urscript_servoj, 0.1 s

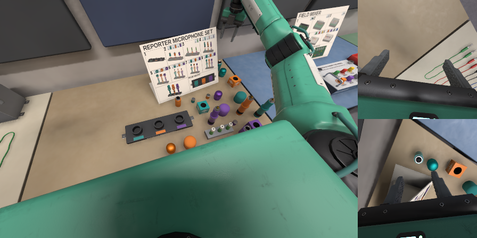R joints 83 40 -56 46 -115 106 51, 750 -507 212, 1 0 -100, -77 -64 0, 55. L joints 94 80 -69 113 -79 113 -107, 448 459 299, -1 0 -100, -60 80 1, 110. Torso joints 591. Base. Camera 119 -20 566, 48 -15 -86, -30 -95 0
servoj([1.4523, 0.6949, -0.9831, 0.8008, -2.0104, 1.8526, 0.8838]) # right
rq_move(127) # right
servoj([1.6456, 1.3967, -1.2126, 1.9775, -1.3757, 1.9681, -1.8704]) # left
rq_move(0) # left
set_torso([0.591])
set_base([0.000, 0.000, 0.0000])

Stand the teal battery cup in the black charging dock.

servoj([1.4164, 0.7083, -0.9816, 0.8292, -2.0005, 1.8400, 0.8980]) # right
